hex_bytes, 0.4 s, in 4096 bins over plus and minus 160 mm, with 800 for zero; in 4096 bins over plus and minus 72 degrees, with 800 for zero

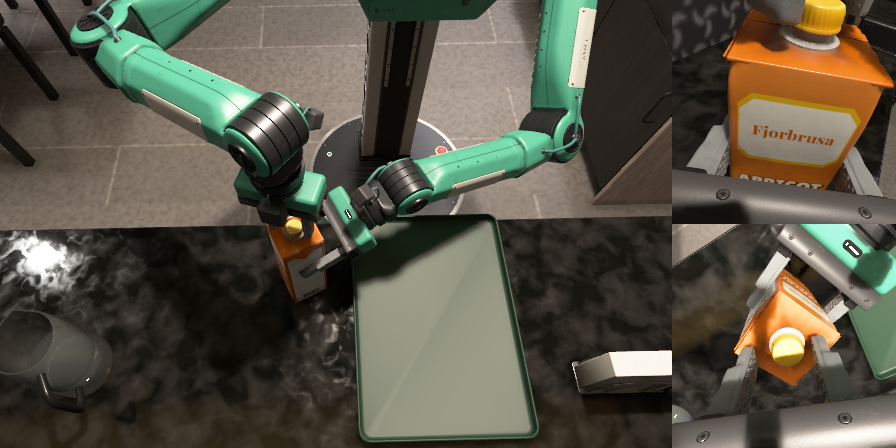R -72 623 318, 3 100 -2, 96 -4 -29, 46. L -69 724 318, -85 30 -43, -45 1 89, 68. Camera 867, -1 89 46, 100 1 0

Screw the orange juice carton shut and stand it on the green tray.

8067FD7FB821822474A578007FF7FF8008008006F4
